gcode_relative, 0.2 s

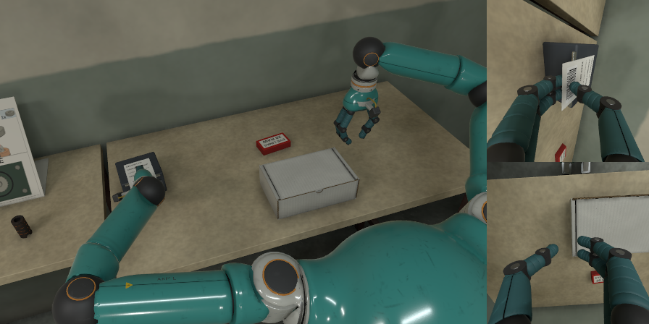R 470 -132 169, 0 3 -100, -1 100 3, 29, tips 0 -23 145, 12 22 147, -12 22 147. L 585 440 78, 82 9 -57, 57 6 82, 1, tips 0 11 146, 12 -7 146, -12 -8 146. Base. Camera -298 365 837, 74 -18 -65, -28 -96 -6

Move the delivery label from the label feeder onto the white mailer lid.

T1 G91 G1 X0.0 Y0.0 Z0.0 A0.0 B0.0 C0.0 S29.0
T2 G91 G1 X0.0 Y0.0 Z0.0 A0.0 B0.0 C0.0 S0.0
T2 M100 (index) 0.0 1.0 -0.4
